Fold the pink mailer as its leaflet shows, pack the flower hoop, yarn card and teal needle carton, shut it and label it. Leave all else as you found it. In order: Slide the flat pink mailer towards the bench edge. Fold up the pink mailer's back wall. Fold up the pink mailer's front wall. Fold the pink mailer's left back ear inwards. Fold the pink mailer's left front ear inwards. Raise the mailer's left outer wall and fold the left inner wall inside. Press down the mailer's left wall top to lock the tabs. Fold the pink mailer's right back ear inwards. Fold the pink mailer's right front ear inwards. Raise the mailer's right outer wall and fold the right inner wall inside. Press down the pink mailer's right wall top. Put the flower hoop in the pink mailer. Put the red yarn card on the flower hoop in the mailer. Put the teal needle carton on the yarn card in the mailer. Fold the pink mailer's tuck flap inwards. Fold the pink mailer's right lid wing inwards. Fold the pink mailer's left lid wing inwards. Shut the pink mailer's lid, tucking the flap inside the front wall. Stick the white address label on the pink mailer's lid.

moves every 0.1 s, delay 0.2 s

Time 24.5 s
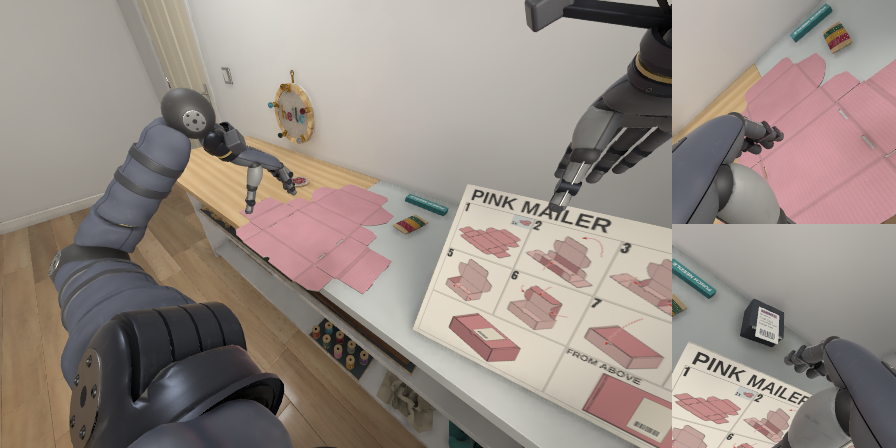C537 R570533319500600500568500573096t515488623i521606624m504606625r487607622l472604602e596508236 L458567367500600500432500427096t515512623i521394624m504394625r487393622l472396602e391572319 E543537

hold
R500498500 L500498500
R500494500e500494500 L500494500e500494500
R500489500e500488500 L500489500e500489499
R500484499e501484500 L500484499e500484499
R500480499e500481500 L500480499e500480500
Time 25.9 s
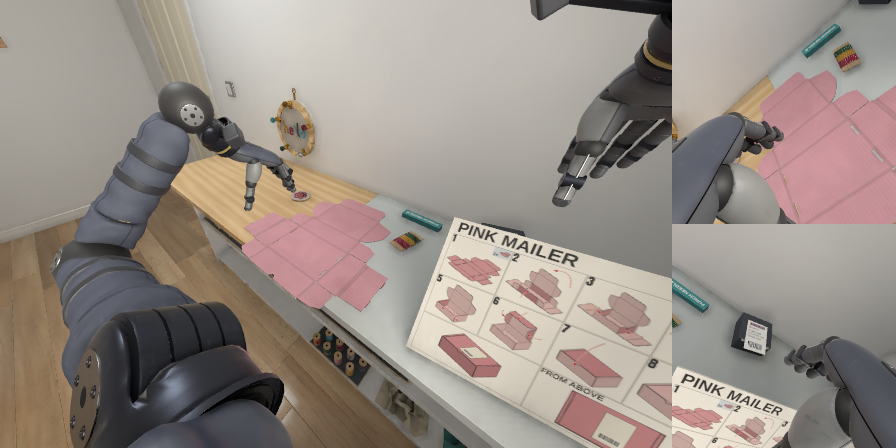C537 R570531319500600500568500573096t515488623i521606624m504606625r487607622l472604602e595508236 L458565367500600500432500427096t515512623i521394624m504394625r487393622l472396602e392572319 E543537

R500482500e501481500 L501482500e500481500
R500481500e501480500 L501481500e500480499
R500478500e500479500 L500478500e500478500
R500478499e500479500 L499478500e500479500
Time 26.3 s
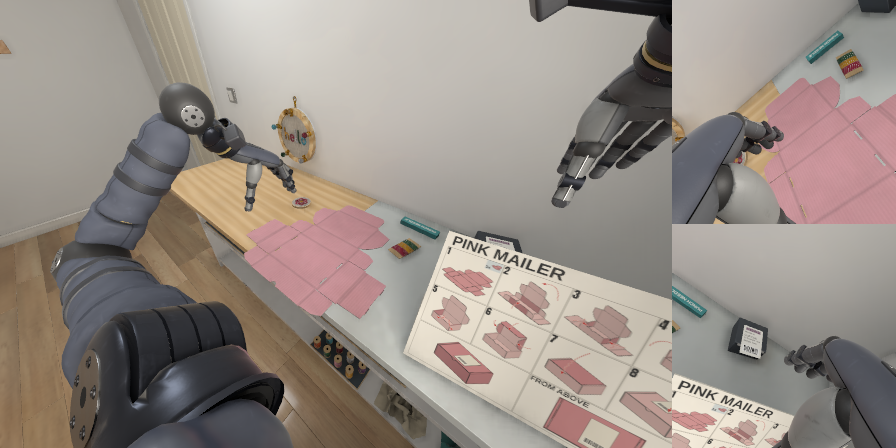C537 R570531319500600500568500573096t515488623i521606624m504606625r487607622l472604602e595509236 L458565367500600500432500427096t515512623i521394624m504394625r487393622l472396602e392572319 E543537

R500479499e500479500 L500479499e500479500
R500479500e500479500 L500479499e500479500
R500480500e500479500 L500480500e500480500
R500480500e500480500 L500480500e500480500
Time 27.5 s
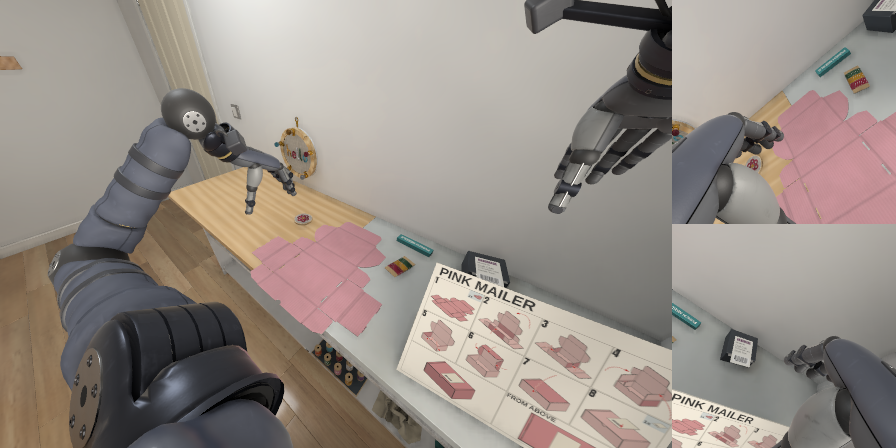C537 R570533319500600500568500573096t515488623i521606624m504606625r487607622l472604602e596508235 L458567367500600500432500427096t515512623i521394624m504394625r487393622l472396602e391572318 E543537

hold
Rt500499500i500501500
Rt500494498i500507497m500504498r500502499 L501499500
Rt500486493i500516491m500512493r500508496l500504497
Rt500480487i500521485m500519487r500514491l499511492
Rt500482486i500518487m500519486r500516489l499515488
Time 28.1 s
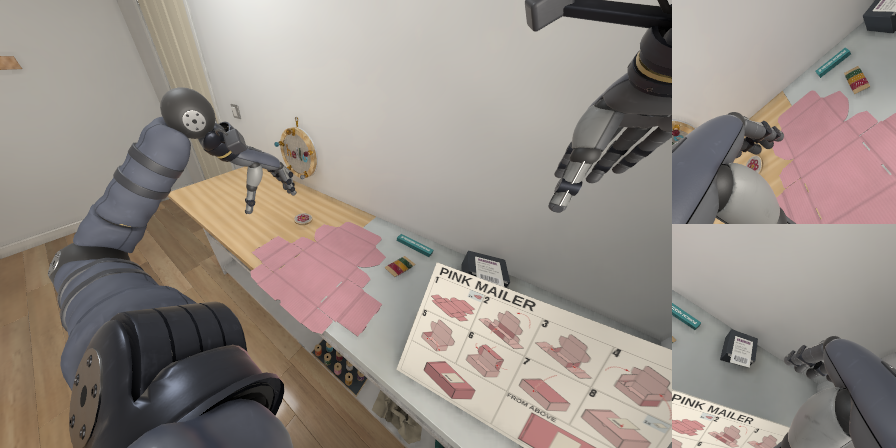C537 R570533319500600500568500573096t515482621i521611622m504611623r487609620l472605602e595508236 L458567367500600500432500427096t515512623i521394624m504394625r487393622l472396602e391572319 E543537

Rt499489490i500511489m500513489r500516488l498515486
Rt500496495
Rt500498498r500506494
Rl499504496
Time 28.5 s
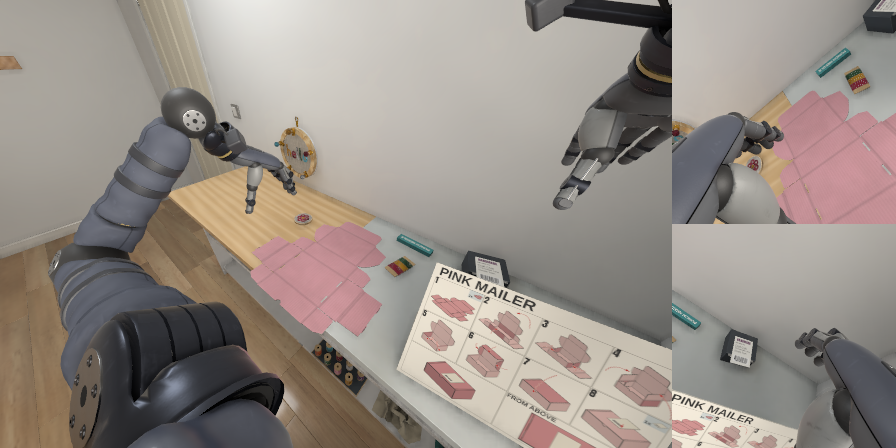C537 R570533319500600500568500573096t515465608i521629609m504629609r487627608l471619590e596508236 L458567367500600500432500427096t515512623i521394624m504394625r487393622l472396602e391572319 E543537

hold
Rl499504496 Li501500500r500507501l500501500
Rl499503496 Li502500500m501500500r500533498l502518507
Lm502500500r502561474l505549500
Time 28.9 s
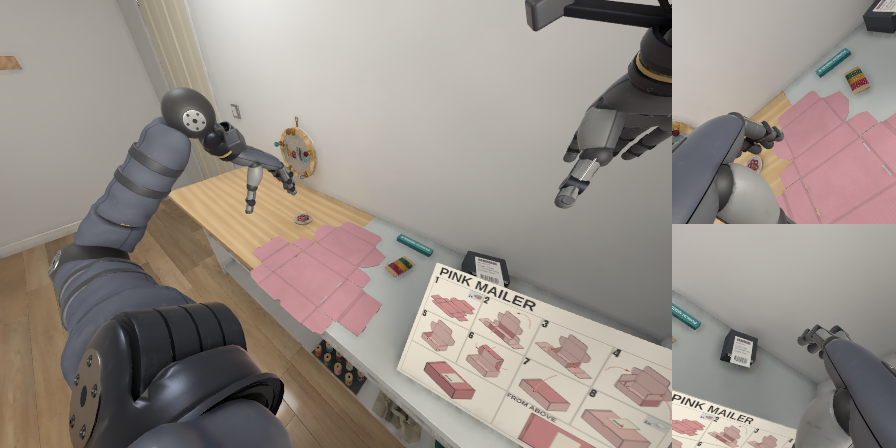C537 R570533319500600500568500573096t515463607i521630607m504630608r487631604l470622587e596508236 L458567367500600500432500427096t515512623i521394624m504394625r487393622l472396602e391572319 E543537

Li502500500r502555453l507563474
Rl500501499 Lr504531452l505544455
Lr502506471l503515461
Lr500501488l501501482
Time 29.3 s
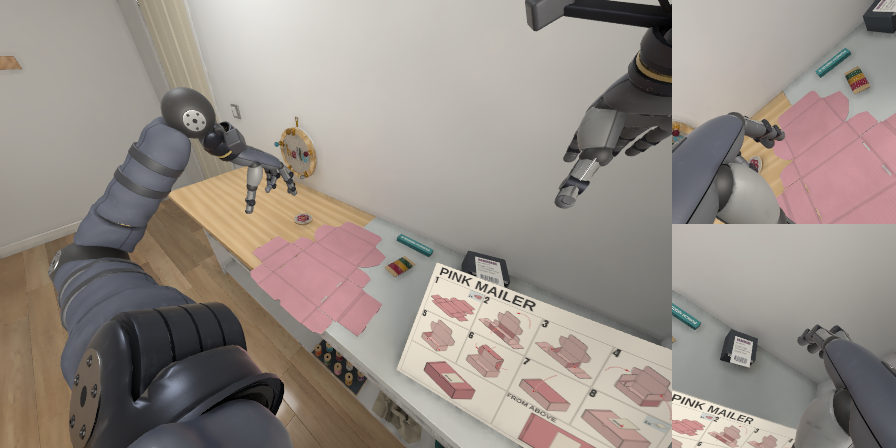C537 R570533319500600500568500573096t515463607i521630607m504630608r487631604l469625583e596508236 L458567367500600500432500427096t515512623i524395624m506394625r490459579l478461581e391572319 E543537

Lr500500494l501500493
Ll501500496
L500501500
L501503501
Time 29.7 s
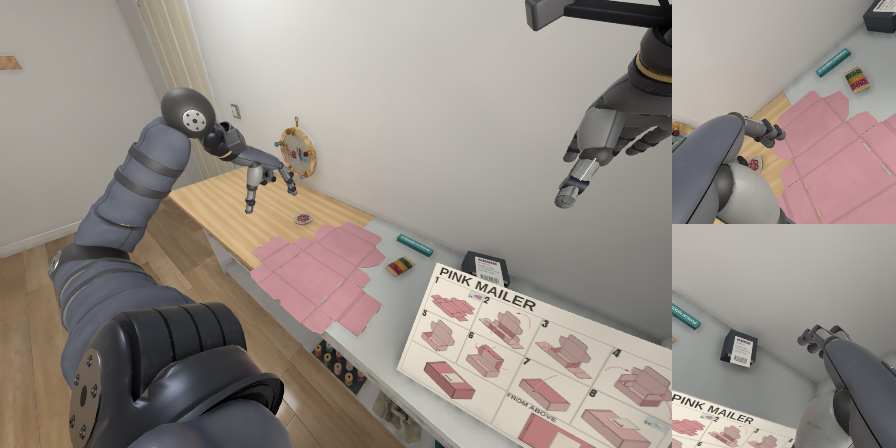C537 R570533319500600500568500573096t515463607i521630607m504630608r487631604l469625583e596508236 L458567367500600500432500427096t515512623i524395624m506394625r490460566l479461561e391572319 E543537

L503505502499500500500
L504508503499499499500e504506502
L505511504499499499500e504509502
L507513504498499499500e504508502
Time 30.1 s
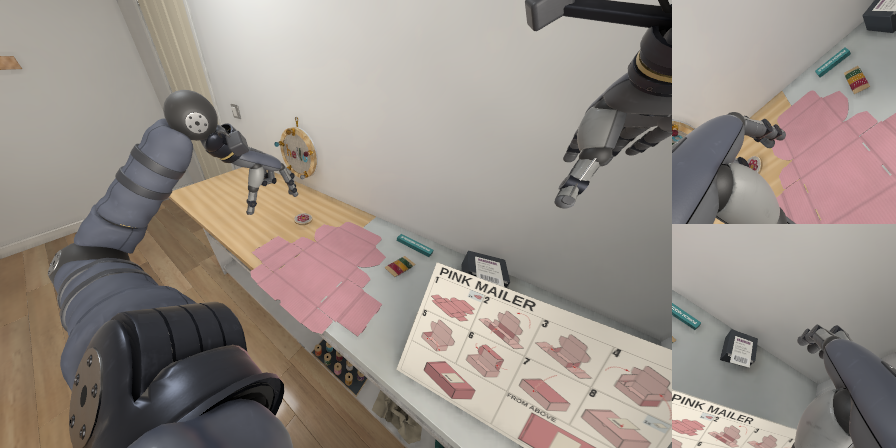C537 R570533319500600500568500573096t515463607i521630607m504630608r487631604l469625583e596508236 L459569368501600499432500427096t515512623i524395624m506394625r490460566l479461560e392573319 E543537

L508515504e505509503
L511516505498500499500e506510504
L513519505e507512504
L515520504498500499500e507512504
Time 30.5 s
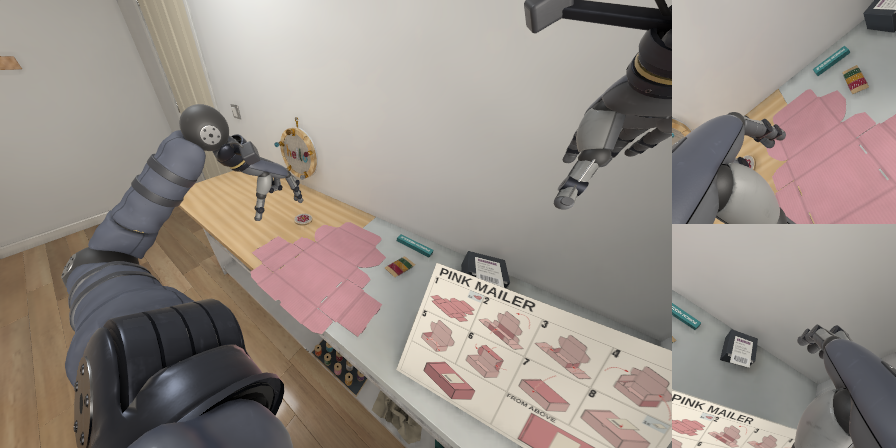C537 R570533319500600500568500573096t515463607i521630607m504630608r487631604l469625583e596508236 L462575370501600497433498426096t515512623i524395624m506394625r490460566l479461560e394577320 E543537

L518521503498501499500e508512505
L521522503498502499500e510513506
L523522502499502499500e513514507
L526522501499502499500e513514507
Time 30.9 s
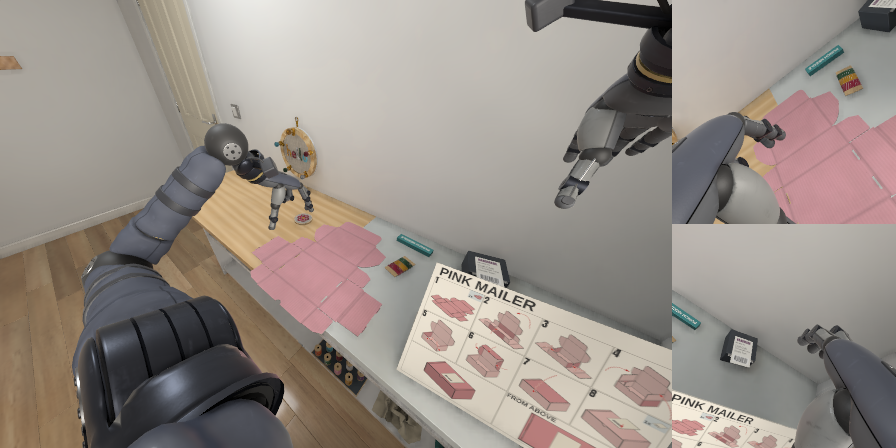C537 R570533319500600500568500573096t515463607i521630607m504630608r487631604l469625583e596508236 L469584371503600493432497427096t515512623i524395624m506394625r490460566l479461560e398582323 E543537

L529522499499503499500e514513508
L530522497499504499500e515512509
L532521496500505500500e516512510
L534519494501505500500e518511511
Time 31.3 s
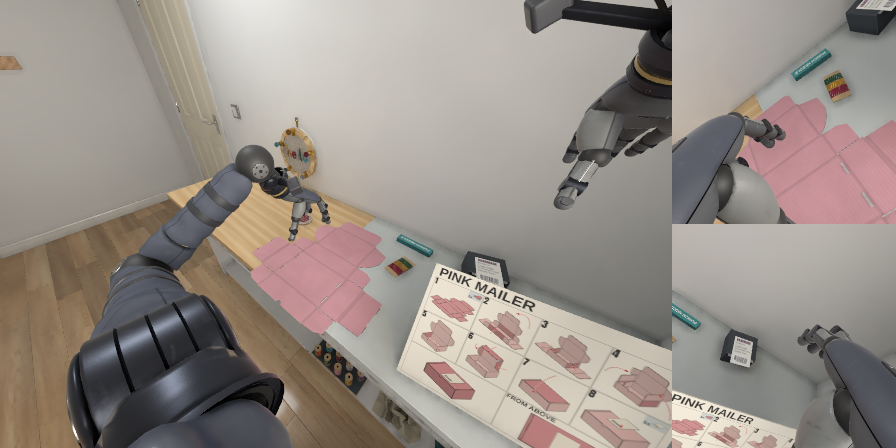C537 R570533319500600500568500573096t515463607i521630607m504630608r487631604l469625583e596508236 L483595371503600491428496431096t515512623i524395624m506394625r490460566l479461560e404588326 E543537

L535518492501505500500e517510510
L534517491501506500500e518508510
L534514490502507500500
L533513489502507500500
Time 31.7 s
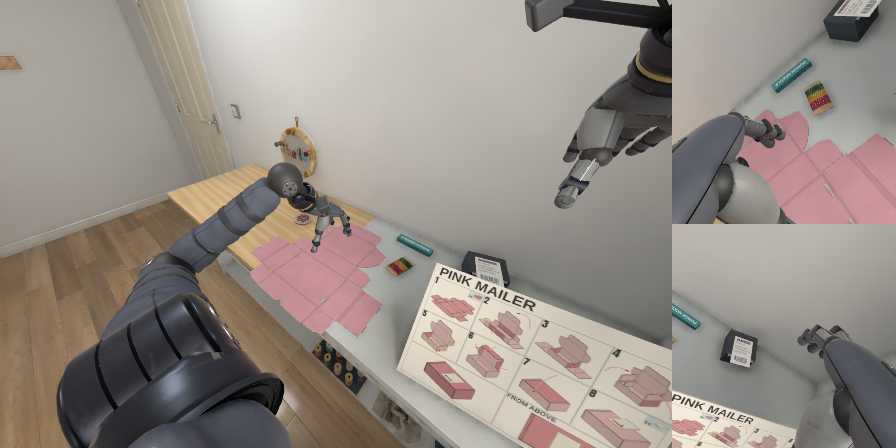C537 R570533319500600500568500573096t515463607i521630607m504630608r487631604l469625583e596508235 L496603369502600492423496436096t515512623i524395624m506394625r490460566l479461560e412591332 E543537

L531512488503506500500e517503510
L529510488503506500500e515500510
L527508488503507500500e515499510
L524508488503506500500e514499508
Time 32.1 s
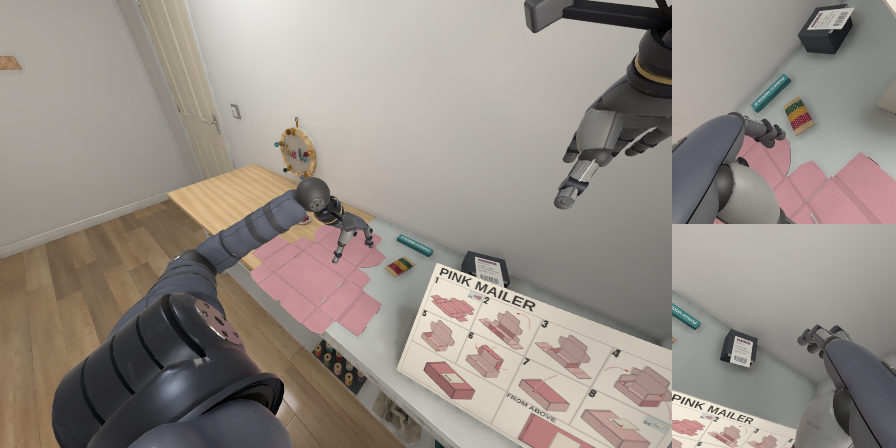C537 R570533319500600500568500573096t515463607i521630607m504630608r487631604l469625583e595508235 L510608364500600495417498444096t515512623i524395624m506394625r490460566l479461560e420593336 E543537

L521507489503505501500e513498508
L519506490503505501500e512496508
L516505491503505500500e510497506
L513503493503504500500e508498505
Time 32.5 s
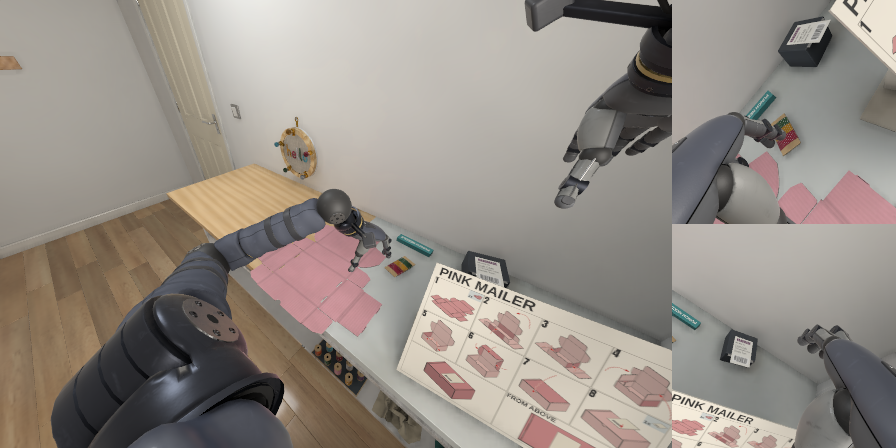C537 R570533319500600500568500573096t515463607i521630607m504630608r487631604l469625583e595508236 L522612359498600501412499452096t515512623i524395624m506394625r490460566l479461560e426592340 E543537

L510502494502503500500e507498504
L508502495502503500500e505498503
L505502496e504500501
Le502500500
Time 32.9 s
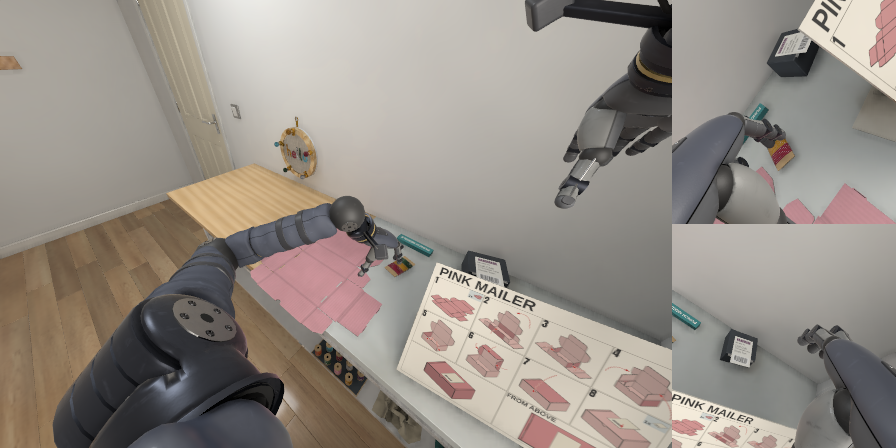C537 R570533319500600500568500573096t515463607i521630607m504630608r487631604l469625583e595508236 L527613357498600505410500457096t515512623i524395624m506394625r490460566l479461560e430591342 E543537

hold
L500500500
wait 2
B500500501
B500500504
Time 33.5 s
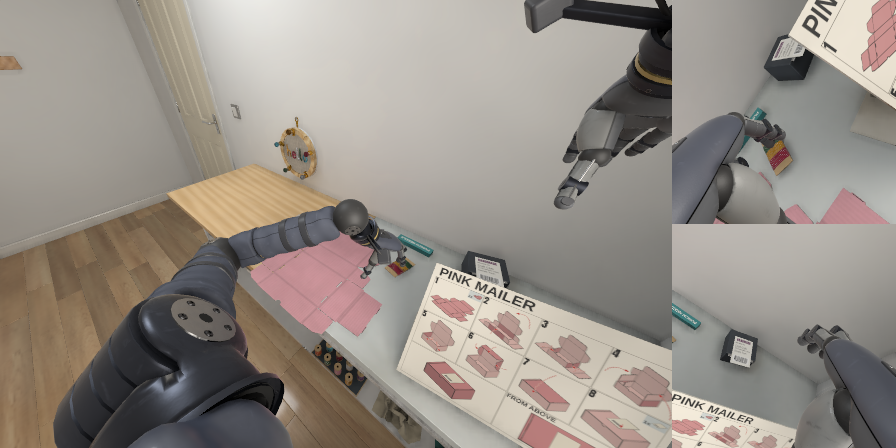C537 R570533319500600500568500573096t515463607i521630607m504630608r487631604l469625583e596508236 L527614356498600505409500458096t515512623i524395624m506394625r490460566l479461560e430591342 E543537

B500500510
B500500517
B500500524
B500500529
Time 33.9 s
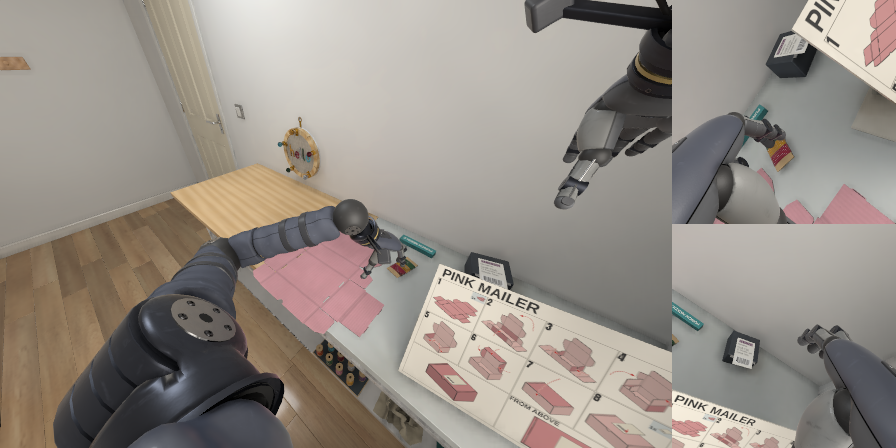C537 R570533319500600500568500573096t515463607i521630607m504630608r487631604l469625583e595508236 L527614356498600505409500458096t515512623i524395624m506394625r490460566l479461560e430591342 E543537

L499500500 B500500534
R499500500 L499500500 B500500540
B500500545
L499499500 B500500550
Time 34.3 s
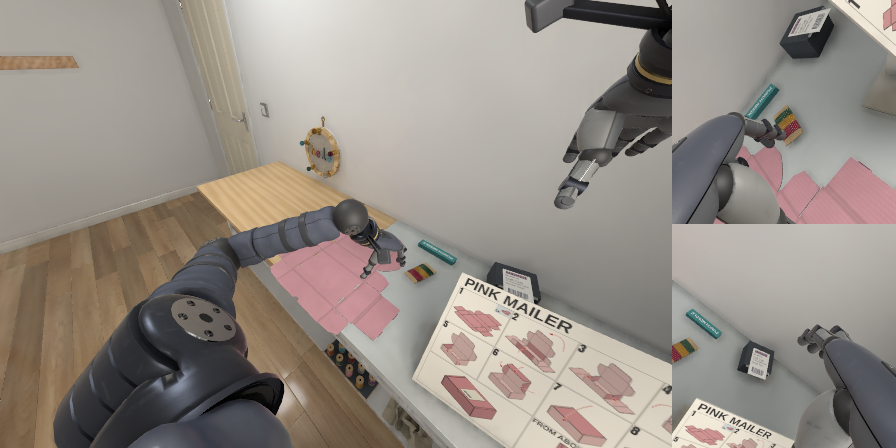C537 R570533319500600500568500573096t515463607i521630607m504630608r487631604l469625583e596508234 L527614356498600505409500458096t515512623i524395624m506394625r490460566l479461560e432591343 E543537

R499499501 B500500554
L499500500 B500500559
R499500500 B500500563
B500500567
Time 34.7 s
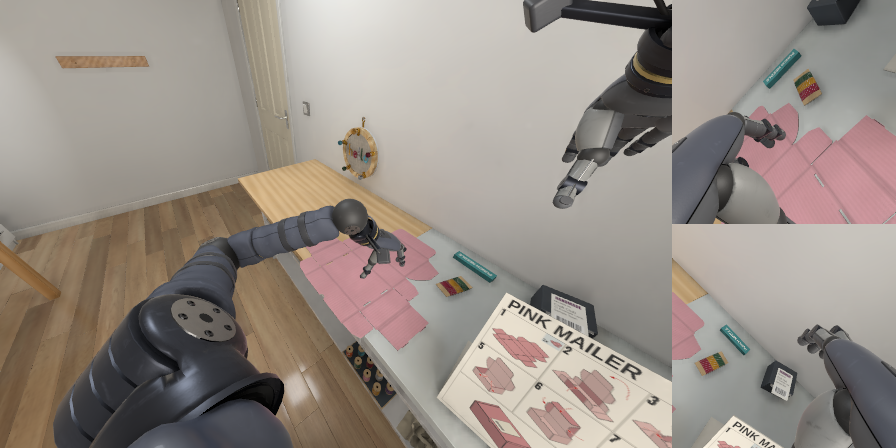C537 R570533319500600500568500573096t515463607i521630607m504630608r487631604l469625583e595508233 L527614356498600505409500458096t515512623i524395624m506394625r490460566l479461560e432591344 E543537

B500500571
B500500574
B500500576
B500500578
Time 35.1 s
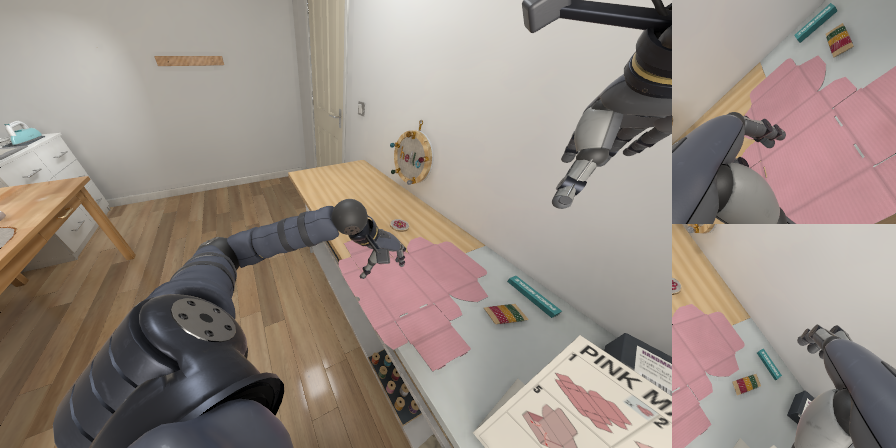C537 R570533319500600500568500573096t515463607i521630607m504630608r487631604l469625583e596508233 L527614356498600505409500458096t515512623i524395624m506394625r490460566l479461560e433591344 E543537

L499499500 B500500581
B500500583
B500500583
B500500583
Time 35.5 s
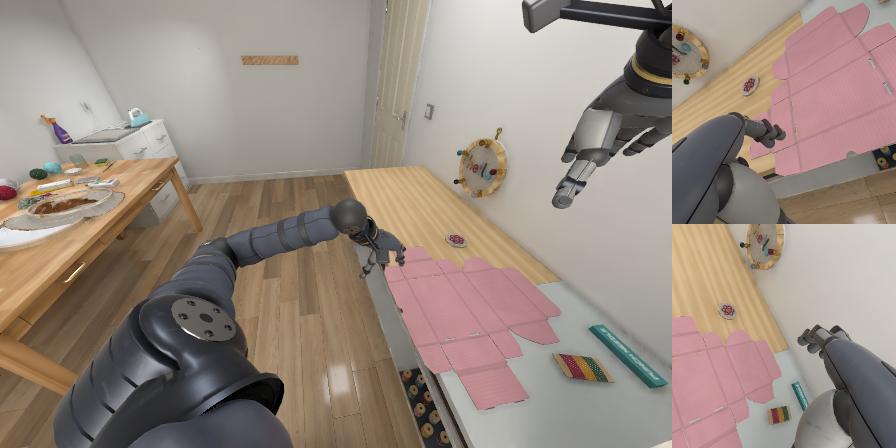C537 R570533319500600500568500573096t515463607i521630607m504630608r487631604l469625583e595508236 L527614356498600505409500458096t515512623i524395624m506394625r490460566l479461560e429591342 E543537

L500500499 B500500584
B500500584
B500500583
B500500582
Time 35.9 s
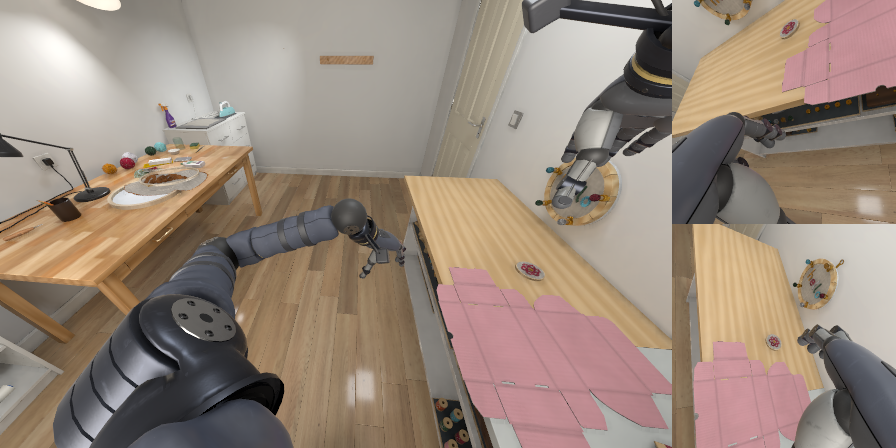C537 R570533319500600500568500573096t515463607i521630607m504630608r487631604l469625583e595508236 L527614356498600505409500458096t515512623i524395624m506394625r490460566l479461560e429591342 E543537

B500500580
B500500578
B500500575
B500500572
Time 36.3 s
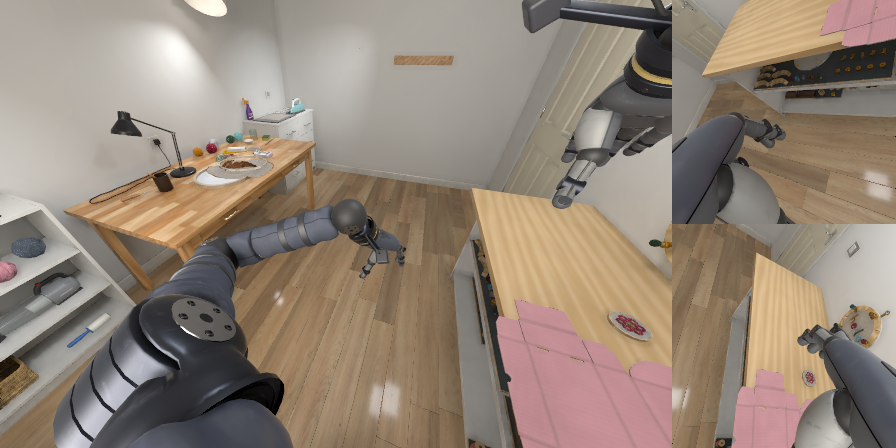C537 R570533319500600500568500573096t515463607i521630607m504630608r487631604l469625583e595508236 L527614356498600505409500458096t515512623i524395624m506394625r490460566l479461560e429591342 E543537

B500500569
B500500566
B500500561
L501500499 B500500557
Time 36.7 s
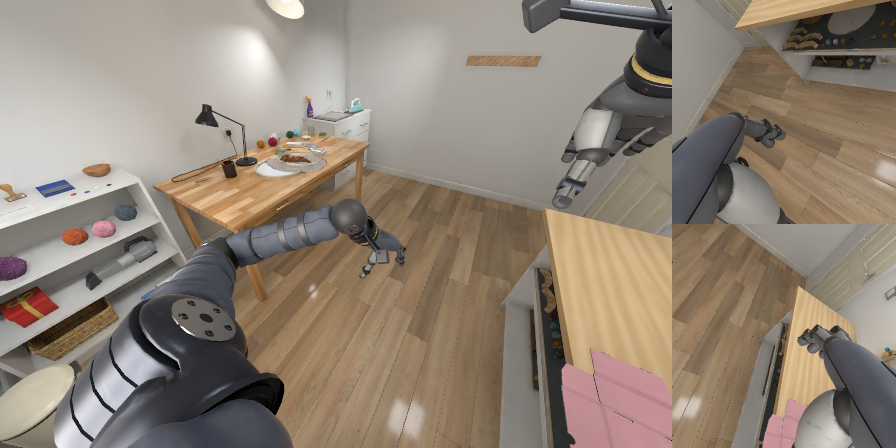C537 R570533319500600500568500573096t515463607i521630607m504630608r487631604l469625583e595508236 L527614356498600505409500458096t515512623i524395624m506394625r490460566l479461560e429591342 E543537

B500500552
B500500548
B500500542
B500500537
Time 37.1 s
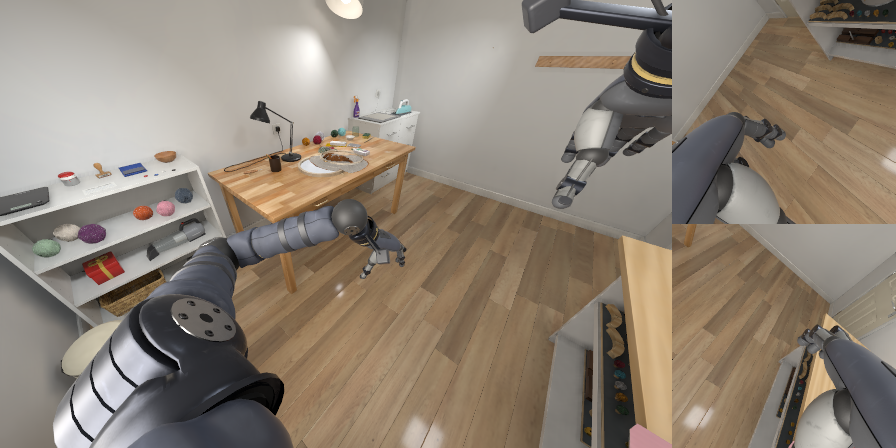C537 R570533319500600500568500573096t515463607i521630607m504630608r487631604l469625583e596508234 L527614356498600505409500458096t515512623i524395624m506394625r490460566l479461560e431591343 E543537

R501500499 B500500531
L501499500 B500500526
B500500520
L501500499 B500500514
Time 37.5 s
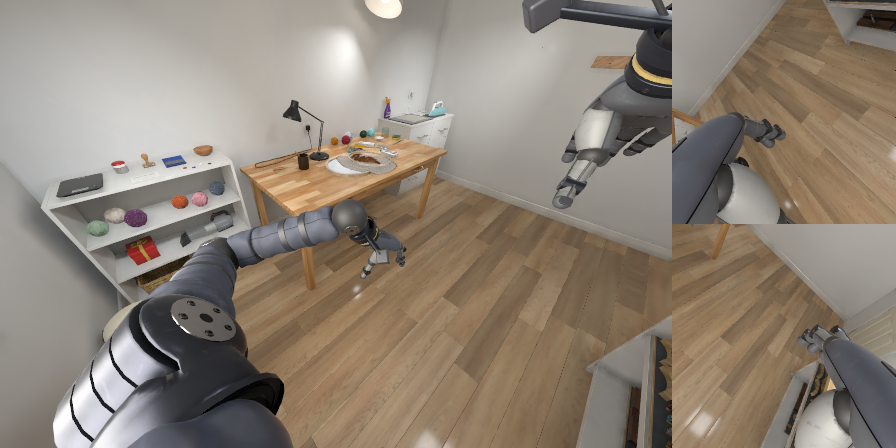C537 R570533319500600500568500573096t515463607i521630607m504630608r487631604l469625583e596508236 L527614356498600505409501458096t515512623i524395624m506394625r490460566l479461560e430591342 E543537

R501499499 L501500499 B500500507
B501500502
B506500500
B513500500
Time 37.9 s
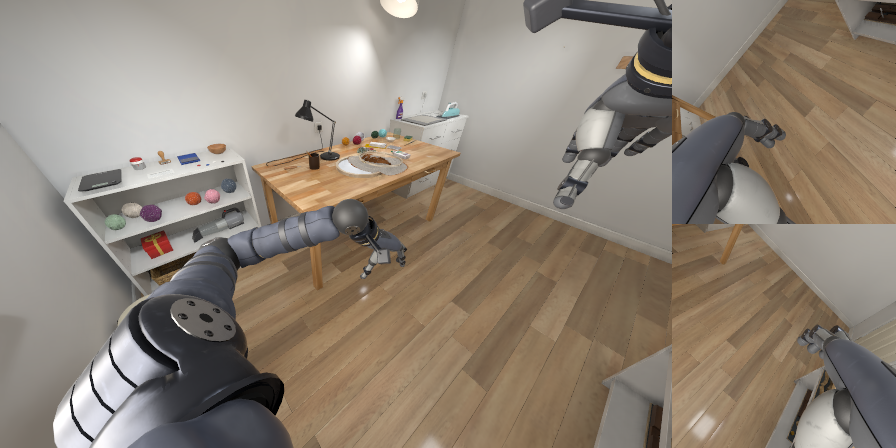C537 R570533319500600500568500573096t515463607i521630607m504630608r487631604l469625583e596508236 L527614356498600505409501458096t515512623i524395624m506394625r490460566l479461560e430591342 E543537

B521500499
B528500499
B535500500
B542500500
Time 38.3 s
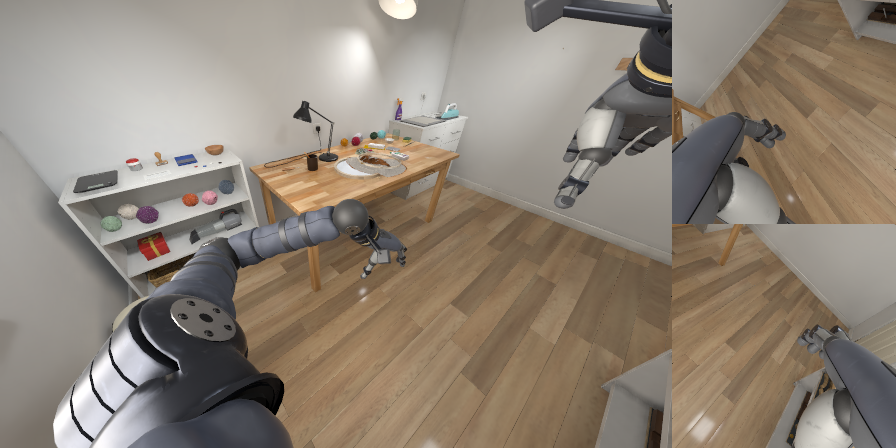C537 R570533319500600500568500573096t515463606i521630607m504630608r487631604l469625583e596508236 L527613356498600505409501458096t515512623i524395624m506394625r490460566l479461560e430591343 E543537

R501501500 B548500500
B553500500
B558500500
L501501501 B562500499
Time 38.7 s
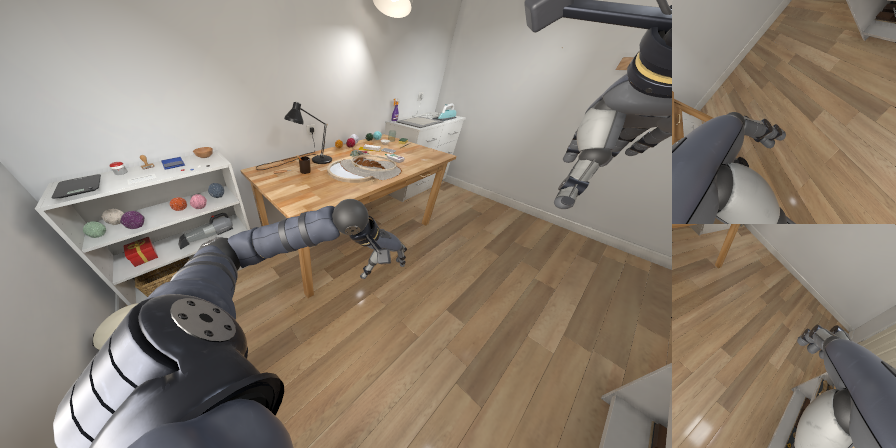C537 R570533319500600500568500573096t515463606i521630607m504630608r487631604l469625583e596508236 L527613356498600505409501458096t515512623i524395624m506394625r490460566l479461560e430591343 E543537

B565500499
B567500500
B569500500
B570500500
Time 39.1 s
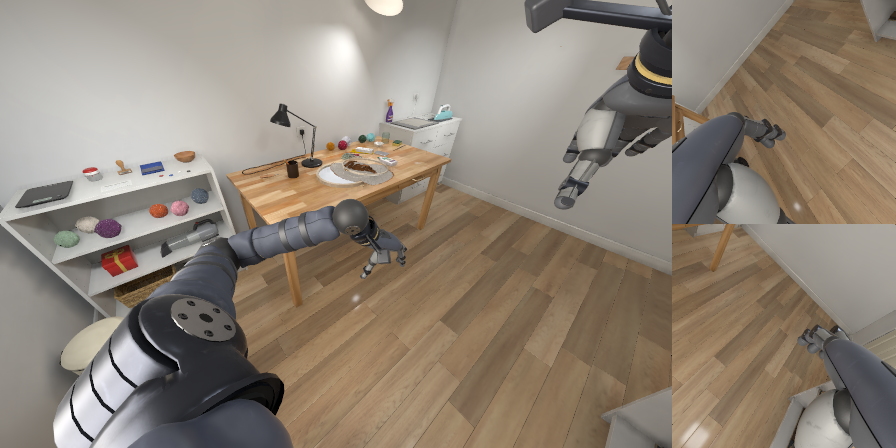C537 R570533319500600500568500573096t515463607i521630607m504630608r487631604l469625583e596508236 L527614356498600505409500458096t515512623i524395624m506394625r490460566l479461560e430591342 E543537

B570500499
B569500499
B567500500
B565500500
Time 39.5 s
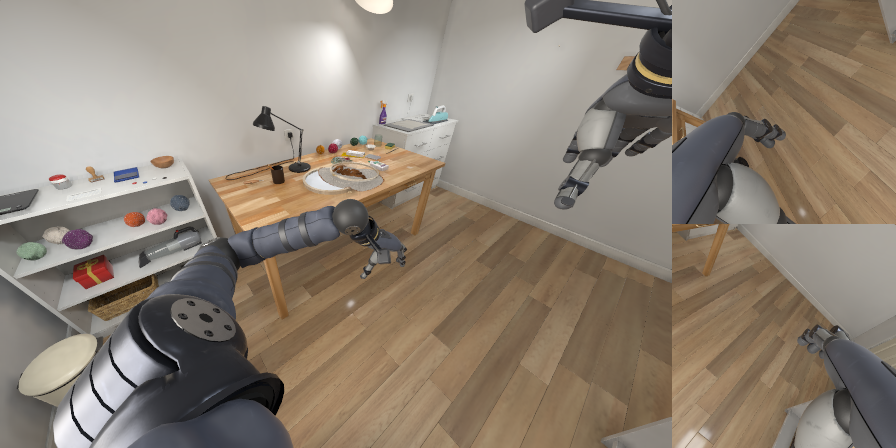C537 R570533319500600500568500573096t515463606i521630607m504630608r487631604l469625583e593508233 L527614356498600505409500458096t515512623i524395624m506394625r490460566l479461560e427591339 E543537

B561500500
B557500500
B552500500
B547500500
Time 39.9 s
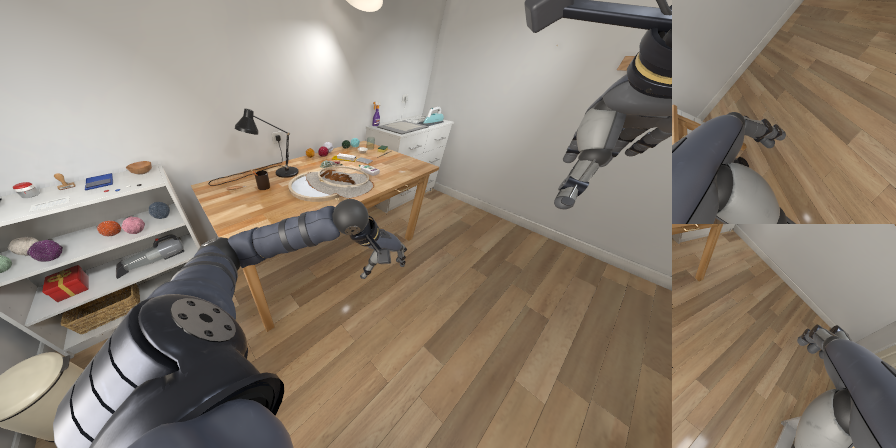C537 R570533319500600500568500573096t515463606i521630607m504630608r487631604l469625583e595508235 L527614356498600505409500458096t515512623i524395624m506394625r490460566l479461560e430591342 E543537

B540500500
B534500500
B527500499
B520500499
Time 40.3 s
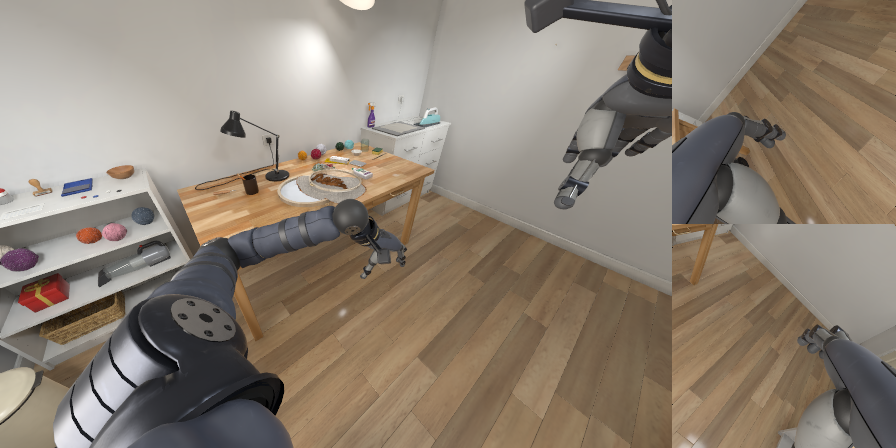C537 R570533319500600500568500573096t515463606i521630607m504630608r487631604l469625583e595508235 L527614356498600505409500458096t515512623i524395624m506394625r490460566l479461560e429591342 E543537

B512500500
hold
B500500497
B500500491
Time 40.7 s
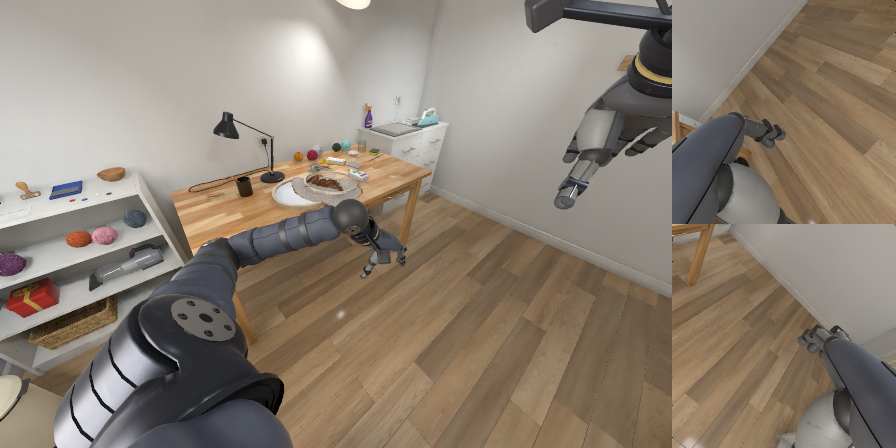C537 R570533319500600500568500573096t515463607i521630607m504630608r487631604l469625583e595508235 L527614356498600505409500458096t515512623i524395624m506394625r490460566l479461560e429591342 E543537

B500500485
B500500479
L502500500 B500500472
R501500499 B500500466
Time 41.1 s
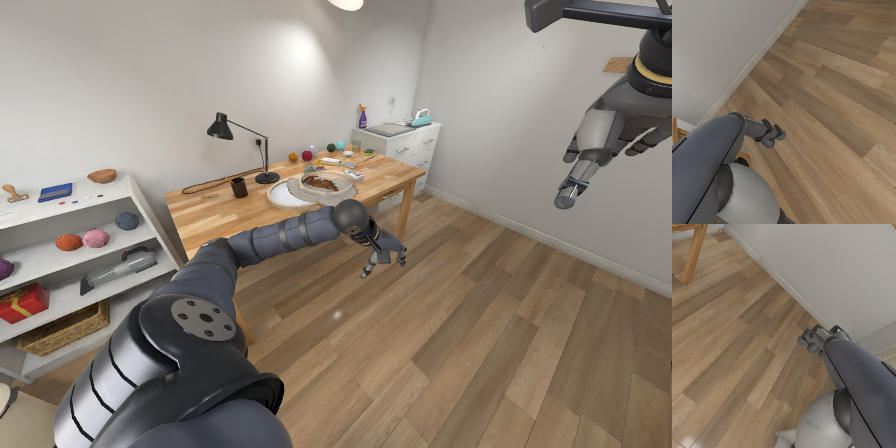C537 R570533319500600500568500573096t515463606i521630607m504630608r487631604l469625583e595508236 L527614356498600505409500458096t515512623i524395624m506394625r490460566l479461560e428591341 E543537

B500500461
B500500456
L501500500500501501500 B500500451
B500500446
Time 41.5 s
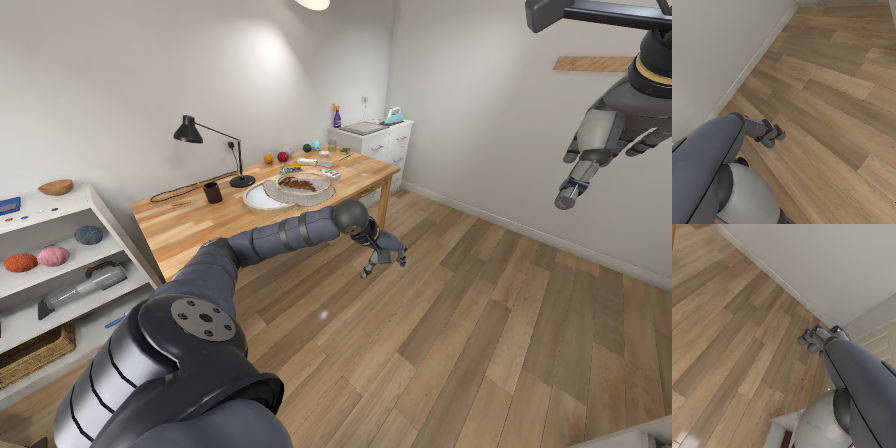C537 R570533319500600500568500573096t515463607i521630607m504630608r487631604l469625583e596508236 L527613356498600505409500458096t515512623i524395624m506394625r490460566l479461560e430591342 E543537

R501500499 L501500499500500500500 B500500441
B500500437
B500500433
B500500430
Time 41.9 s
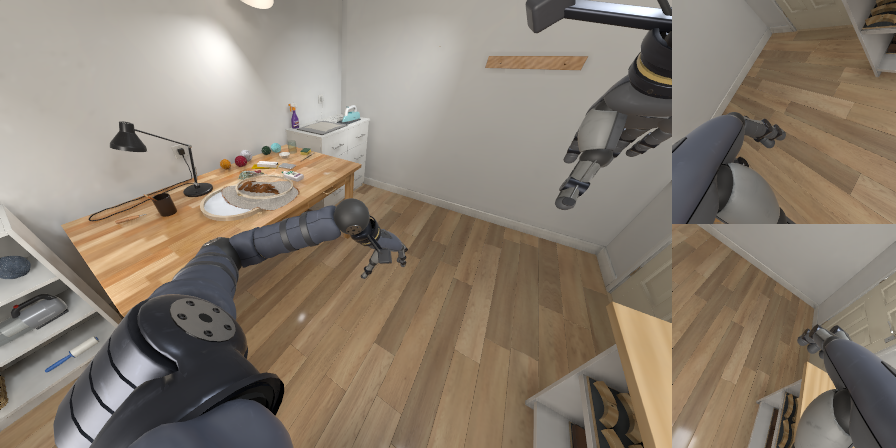C537 R570533319500600500568500573096t515463606i521630607m504630608r487631604l469625583e595508238 L528614356498600505409500458096t515512623i524395624m506394625r490460566l479461560e427591341 E543537

B500500426
B500500424
R501499499 B500500421
B500500419
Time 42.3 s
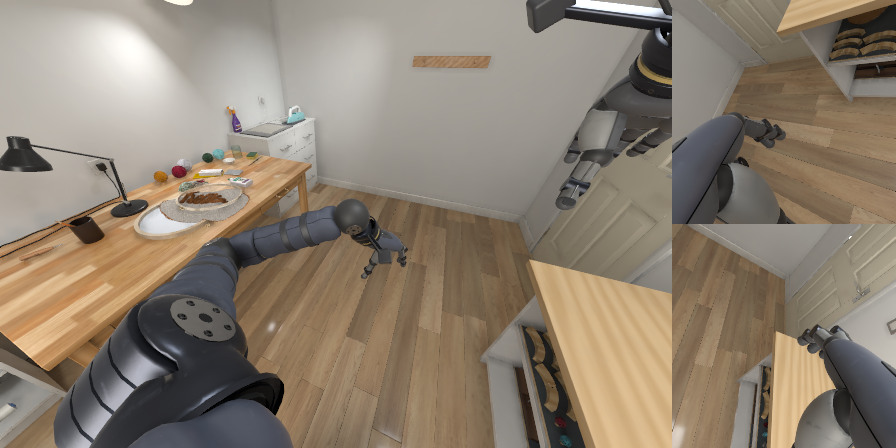C537 R570533319500600500568500573096t515463607i521630607m504630608r487631604l469625583e595508238 L528614356498600505409500458096t515512623i524395624m506394625r490460566l479461560e427591341 E543537

B500500418
L501500500 B500500417
B500500416
B500500416
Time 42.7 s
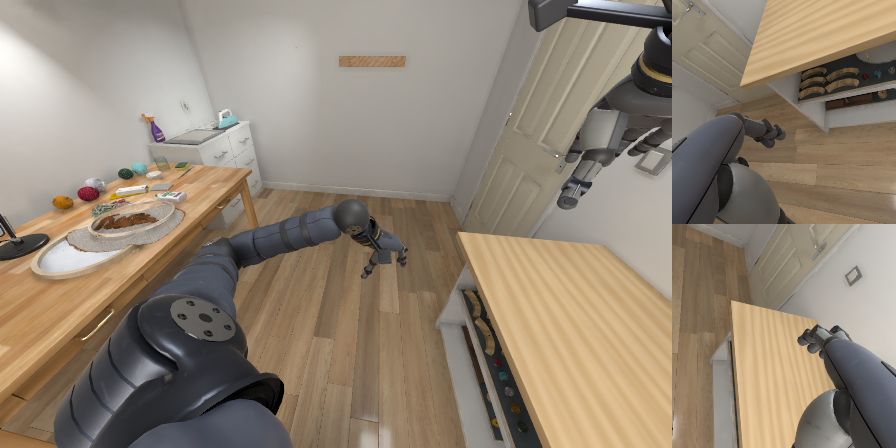C537 R570533319500600500568500573096t515463607i521630607m504630608r487631604l469625583e596508235 L528614356498600505409500458096t515512623i524395624m506394625r490460566l479461560e431591342 E543537

B500500417
B500500418
B500500419
B500500421
